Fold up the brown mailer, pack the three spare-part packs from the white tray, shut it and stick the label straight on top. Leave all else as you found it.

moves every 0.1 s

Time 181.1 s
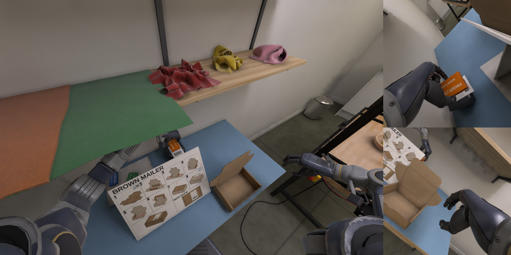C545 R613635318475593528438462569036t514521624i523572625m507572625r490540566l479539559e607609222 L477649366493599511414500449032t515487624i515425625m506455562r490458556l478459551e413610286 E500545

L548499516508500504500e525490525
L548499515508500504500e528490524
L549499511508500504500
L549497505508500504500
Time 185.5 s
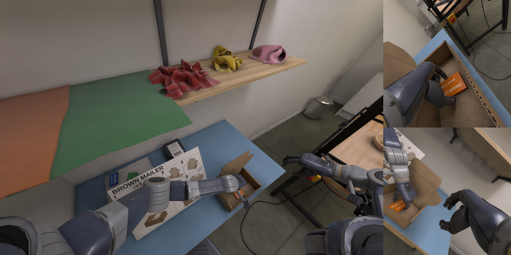C545 R612635318475593528438462569036t514521624i523572625m507572625r490540566l479539559e606609222 L564694316498600503414500449032t514487624i515425625m506455562r490457556l478459551e469616286 E500545

hold
hold
Lt501488499i501512498
Lt500496500i500504500
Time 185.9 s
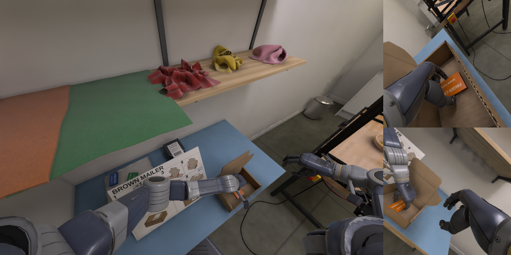C545 R612635318475593528438462569036t514521624i523572625m507572625r490540566l479539559e606609222 L564693316498600503414500449032t514487624i515425625m506455562r490457556l478459551e469616286 E500545

Lt500501500i500499500
Lt500502500i500498500
Lt500503500i500497500
Lt500504500i500496500
Lt500511500i500487500m500501505r500502504l500500503
